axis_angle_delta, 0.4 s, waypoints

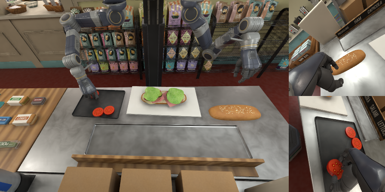R 378 -380 10, -22 -20 -95, 70 65 -30, 29, tips 16 17 107, 16 78 107, 6 44 73, -10 40 65, -21 40 58. L 402 425 156, 0 0 -100, -100 -9 0, 18, tips 15 -24 124, 15 -69 125, 6 -43 74, -10 -40 66, -21 -39 60. Base. Camera 941 6 617, -67 -7 -74, -5 100 -5

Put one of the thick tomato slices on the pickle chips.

right position: -2.9 -5.1 0.0; rotation: 0.55 -0.73 -0.41 1.9; gripper: 2.7; thumb: 0.0 0.1 -0.1; index: 0.0 -0.2 0.0; middle: 0.0 0.0 0.0; ring: 0.0 0.0 0.0; little: 0.0 0.0 -0.1
left position: 0.0 0.0 0.0; gripper: 1.7; thumb: 0.0 0.0 0.0; index: 0.0 0.0 0.0; middle: 0.0 0.0 0.0; ring: 0.0 0.0 0.0; little: 0.0 0.0 0.0
base: 0.0 0.0 0.0
